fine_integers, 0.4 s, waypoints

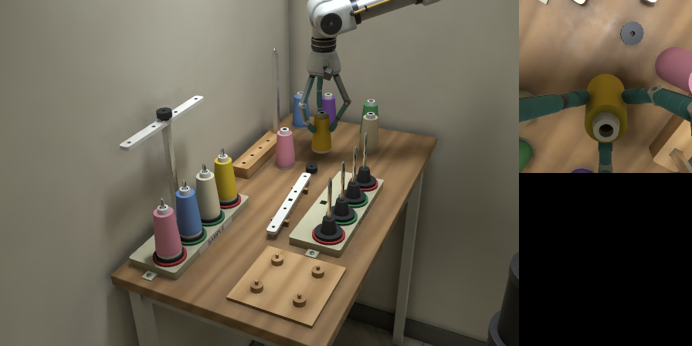R 595 -385 92, 0 0 -100, 100 9 0, 39, tips 0 -25 199, 22 13 199, -23 13 199. Base. Camera -1 799 714, 48 -72 -50, -84 -54 -4
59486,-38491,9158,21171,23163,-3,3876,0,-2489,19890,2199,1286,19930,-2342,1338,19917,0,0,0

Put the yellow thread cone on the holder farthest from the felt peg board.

48991,-31756,20286,21176,23180,-17,2407,0,-1678,19696,1027,735,19627,-1181,677,19605,8,-4,0
